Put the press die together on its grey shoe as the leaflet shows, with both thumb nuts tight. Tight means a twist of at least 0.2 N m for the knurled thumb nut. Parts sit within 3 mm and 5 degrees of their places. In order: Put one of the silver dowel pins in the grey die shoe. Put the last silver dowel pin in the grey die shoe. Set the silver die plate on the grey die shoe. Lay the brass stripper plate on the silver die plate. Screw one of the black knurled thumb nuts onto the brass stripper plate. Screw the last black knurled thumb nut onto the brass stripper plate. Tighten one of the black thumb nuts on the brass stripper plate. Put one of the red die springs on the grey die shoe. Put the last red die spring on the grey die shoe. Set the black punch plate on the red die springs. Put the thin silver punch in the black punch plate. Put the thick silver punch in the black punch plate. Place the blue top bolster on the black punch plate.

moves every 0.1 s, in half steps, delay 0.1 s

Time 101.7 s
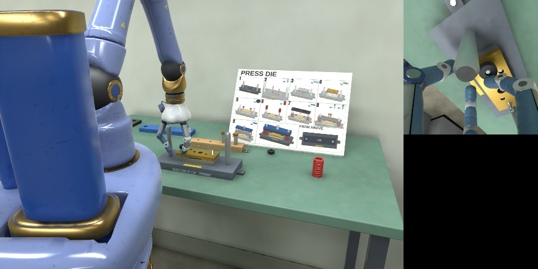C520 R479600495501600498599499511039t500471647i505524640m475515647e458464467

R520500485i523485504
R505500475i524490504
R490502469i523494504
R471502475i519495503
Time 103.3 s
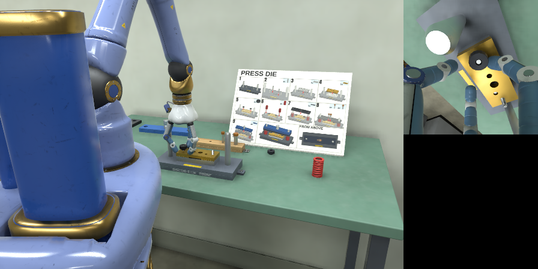C520 R484600492501600499599500513044t500471647i528517647m475515647e461463465

R461498485
R458500508i495495498
R467500531i500492500
R488502543i505494501
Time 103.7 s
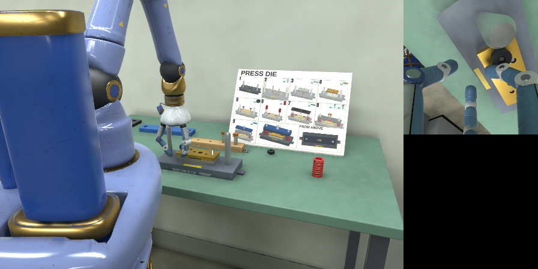C520 R477600489501600499599499513039t500471647i517519644m475515647e458462464

R511502544i510496503
R531502533i512501504
R541502521i512507505
R532502510i512508504
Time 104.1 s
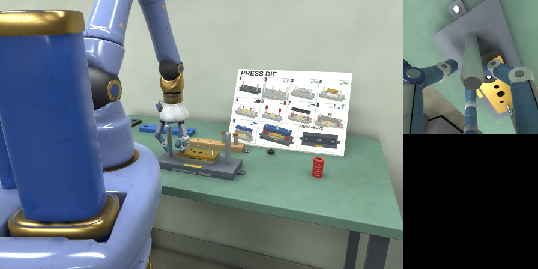C520 R479600497501600498599500513038t500471647i523505645m475515647e459464468

Ri506510502
Ri500504500
Ri496502499
R501500498
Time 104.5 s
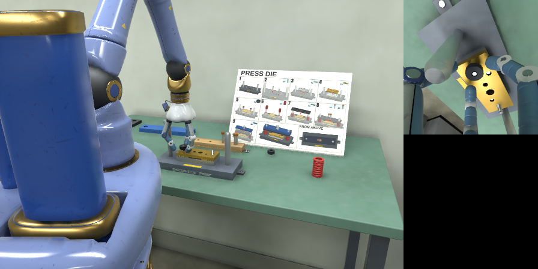C520 R482600498501600498599500513044t500471647i530515647m475515647e460465468

R496500495
R495498489
R505498482
R515500471
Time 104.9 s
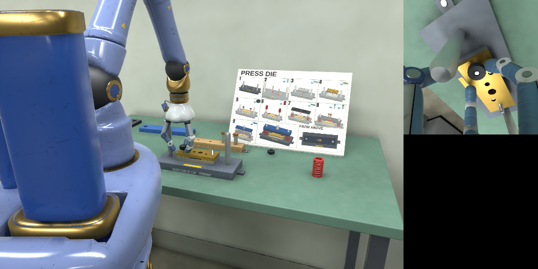C520 R482600497501600499599499513043t500471647i528515647m475515647e460464467

R508502464i495499500
R493500461i493498499
R473500469i492496499
R460500484i493493498
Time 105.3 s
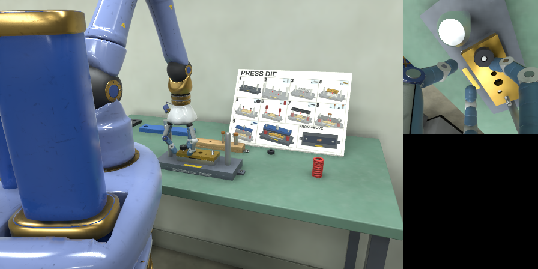C520 R483600491501600499599499513046t500471647i529519648m475515647e461463465

R460500509i495493498
R467502531i500492499
R488502543i504496501e502508518
R510502541i508498502e513510516
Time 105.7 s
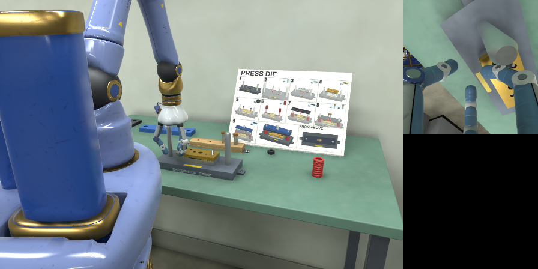C520 R476600491501600499599499513036t500471647i516514644m475515647e456462465

R531502526i508500502
R539502507i508504503
R537500489i508506503
R530500474i504508502
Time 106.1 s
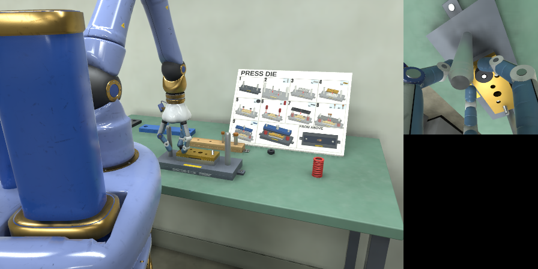C520 R480600497501600498599500514040t500471647i526505645m475515647e460464468

R512500465i498507500
R493500461i493504499
R472500466i490501499
R460502480i486497498
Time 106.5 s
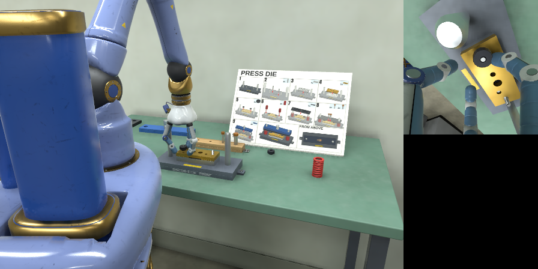C520 R483600491501600499599499513050t500471647i537519648m475515647e462463464

R456502504i486491497
R463500528i491488497
R485500543i499488499
R509502543i505493501
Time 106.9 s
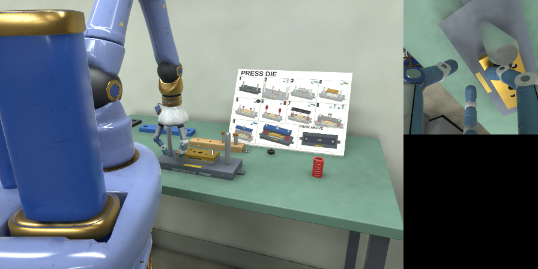C520 R476600491501600499599499513038t500471647i515519644m475515647e457462465

R531502526i507499502
R539500507i510504504
R538500490i511508505
R531502476i509514505
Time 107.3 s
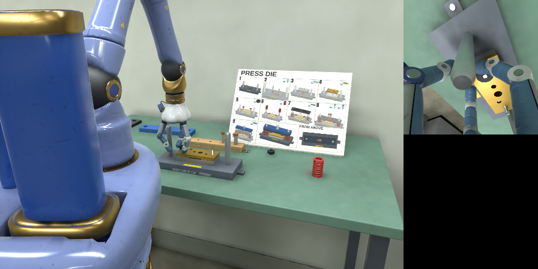C520 R479600497501600498599500514036t500471647i520500642m475515647e459464468

R517504465i505518505
R500504458i496519503
R476502464i487511500
R460500480i483502498
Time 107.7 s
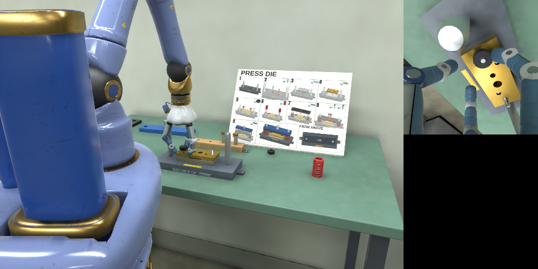C520 R483600491501600499599499513052t500471647i540521649m475515647e461463464

R458500505i483495498
R463500525i486487497
R484500537i492483498
R503500541i499476499
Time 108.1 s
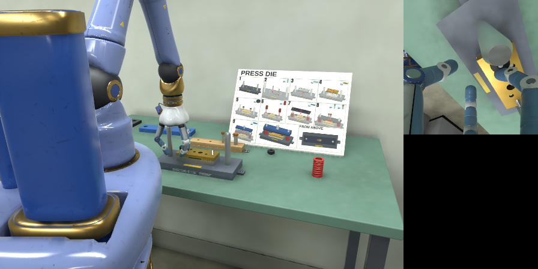C520 R477600491501600499599499512050t500471647i518536646m475515647e458463466

R517498531502496501500i506477500
R526498515i514479502
R526500494i520482504
R521502480i522486505
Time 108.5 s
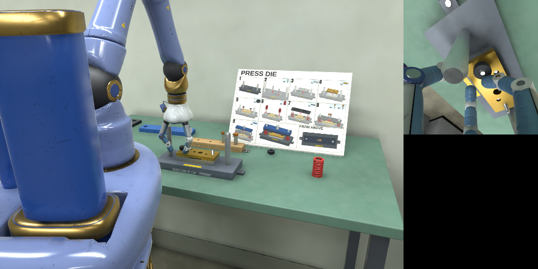C520 R482600496501600499599500512035t500471647i507518641m475515647e460464467

R506502470i522491505
R489502466i520496504
R471504472i517496503
R457504485i513495502
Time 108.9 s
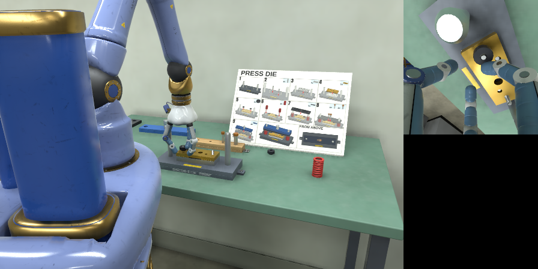C520 R483600490501600500599499512041t500471647i525515645m475515647e461463464

R454504510
R463504533i513491502
R486506544i514495503
R512502540i499503501
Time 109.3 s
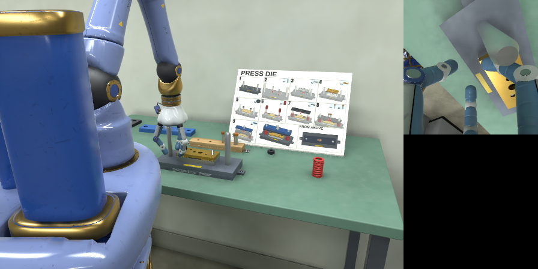C520 R475600492501600500599499512044t500471647i531508647m475515647e457462465

R531500526i492505500
R540500516i491505499
R529500508i494503499
hold
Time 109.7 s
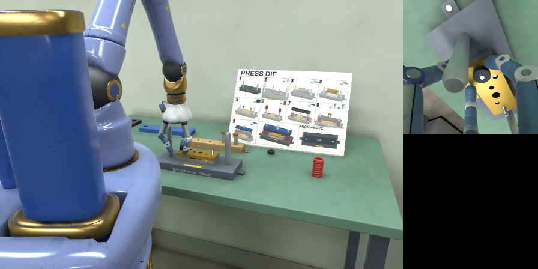C520 R480601498500600499599500513043t500471647i528513647m475515647e460465469

hold
hold
R503500507500460500500t500503500i497499500m503498500
R504500512499422502500t500504499i495498498m505497498
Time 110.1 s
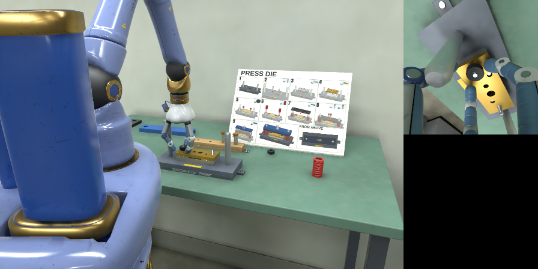C520 R482601498501600499599500516042t500471647i526514647m475515647e461465469

R503500509499406502500t500514495i482490492m518490492
R502500501501404503500t500501500i499499500m501499500
R500500500501402503500t500509497i489494496m511494496e531502480
R500500500500410500500t500495502i506503503m495504503
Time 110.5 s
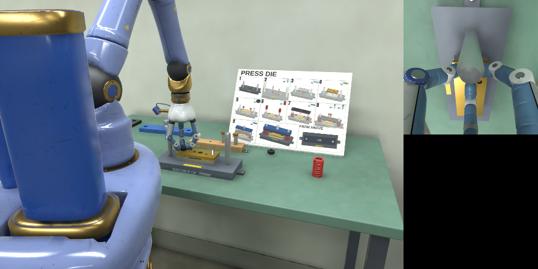C520 R482601500500600499566501575024t500479645i517510644m482509644e466466466

R500500500500444500500t500496502m495504503
R498500499500480500500t500494503i507503503m494506503
R500500500t500498501i503501501m498502501
R500500500500500500500
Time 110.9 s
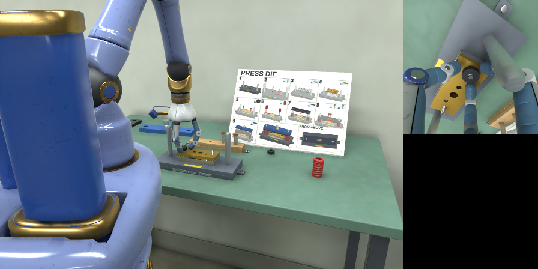C520 R482601500501600499537501593033t500476647i521512646m479513647e468466465

Ri499500500
Rt500504500i497499500m503498500
R500498500t500505500i495498500m505496500
Rt500506500i495497500m505497500
Rt500506500i495497500m506497500
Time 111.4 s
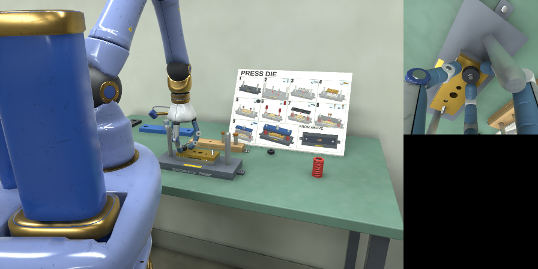C520 R482601500501600499536501593029t500478647i520512647m480512647e468466465

Rt500505500i495497500m506497500
Rt500502499i498499499m503498499
Rt500513493i484490490m517490489
Rt500524485i471483478m530482477
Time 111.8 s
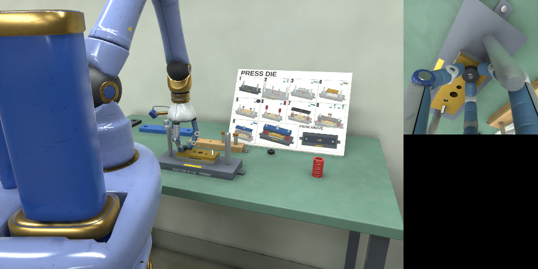C520 R482600500501600499537501593020t500482647i516510647m484509647e468466465

Rt500531479i463478468m537478467
Ri465479469
Ri466478470
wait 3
R500496500
hold
hold
R500496500502524501500i467477470
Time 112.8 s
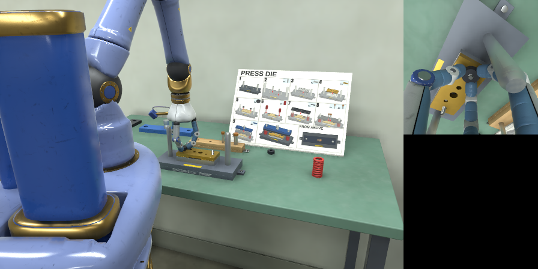C520 R482601500501600499537501593017t500484646i514510646m486509646e468466465

R500496500502550501500
R499496502500562500500
R499496502499560502500i465479470m533475469
R499496502500558500500
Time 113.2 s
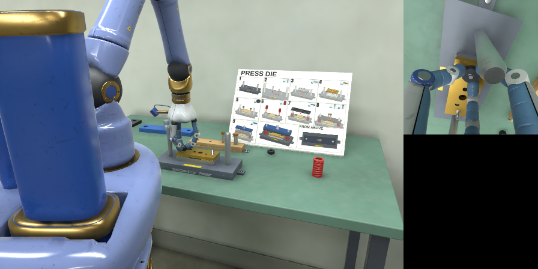C520 R483601500500600499566501575017t500484646i516507646m488511646e466466466

R499496502500554500500i464481470m531474470
R497496501500550500500
R499496502500546500500
R498496503500542500500i463482470m530473470
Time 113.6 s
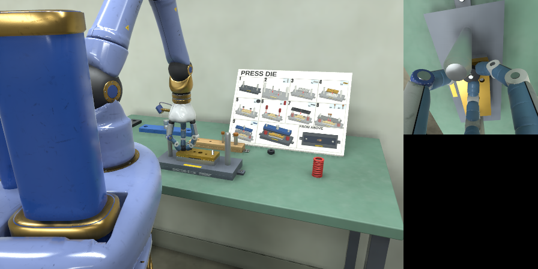C520 R483601500499600499591501542017t500483646i517506646m489511646e464466468

R498496503500538500500
R498496503500528500500i462483470m528471470
R498496503501518498500
R498496503501514498500i461484469
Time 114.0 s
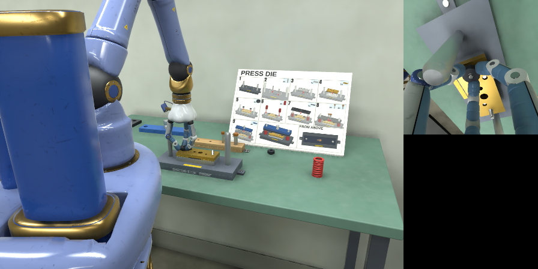C520 R483601500499600499597501524017t500483646i517506646m489512646e463466468

R498496503500514500500t501530480m528470469
R498496503500514500500
R498496503500514500500t501530480i461485469m527469469
hold
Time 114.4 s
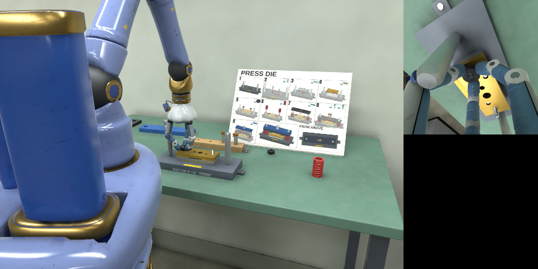C520 R482601500499600499599501515017t500483646i517506646m489512646e462466469

hold
R500500500500500500500t501530480i461486470m527468469
hold
Rt501530480i461487470m526467469
